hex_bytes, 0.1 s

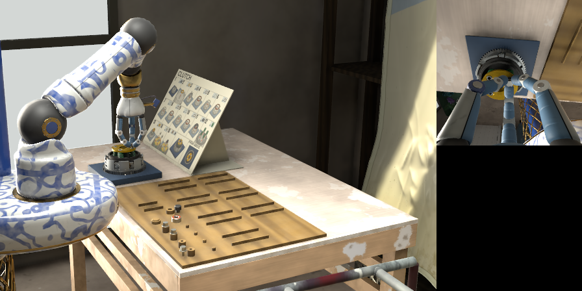R -266 598 2036, 1 100 0, 7 0 -100, 7, tips 0 -11 146, 11 6 146, -10 5 146. Base. Camera 708, 0 29 96, 100 -1 0

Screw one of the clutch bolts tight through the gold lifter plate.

7FF80080880280179EFFF800800800800800800800800800800800800
